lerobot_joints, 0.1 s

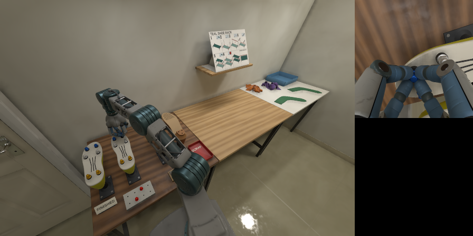R joints 4 -34 49 49 0 83 -96, 669 240 208, 0 0 -100, -57 82 0, 10, tips 0 -15 156, 16 0 156, 0 14 156, -15 0 156. Torso joints 582. Base. Camera 19 130 794, 71 -30 -64, -39 -92 0
{"j1.pos": 4.0, "j2.pos": -33.5, "j3.pos": 48.6, "j4.pos": 48.5, "j5.pos": 0.2, "j6.pos": 82.7, "j7.pos": -95.6, "grip.pos": 6, "thumb_x.pos": 0.0, "thumb_y.pos": -14.8, "thumb_z.pos": 156.1, "index_x.pos": 15.5, "index_y.pos": 0.0, "index_z.pos": 156.3, "middle_x.pos": 0.0, "middle_y.pos": 14.2, "middle_z.pos": 155.8, "ring_x.pos": -15.3, "ring_y.pos": 0.0, "ring_z.pos": 156.3, "t1.pos": 581.7, "forward.pos": 0.0, "left.pos": 0.0, "turn_left.pos": 0.0}

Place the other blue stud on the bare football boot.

{"j1.pos": 4.4, "j2.pos": -34.0, "j3.pos": 48.8, "j4.pos": 49.4, "j5.pos": 0.0, "j6.pos": 81.6, "j7.pos": -95.2, "grip.pos": 0, "thumb_x.pos": 0.0, "thumb_y.pos": -7.4, "thumb_z.pos": 152.4, "index_x.pos": 0.6, "index_y.pos": 1.0, "index_z.pos": 148.4, "middle_x.pos": 0.0, "middle_y.pos": 2.1, "middle_z.pos": 149.4, "ring_x.pos": -0.3, "ring_y.pos": 1.0, "ring_z.pos": 148.3, "t1.pos": 581.7, "forward.pos": 0.1, "left.pos": 0.0, "turn_left.pos": 0.0}
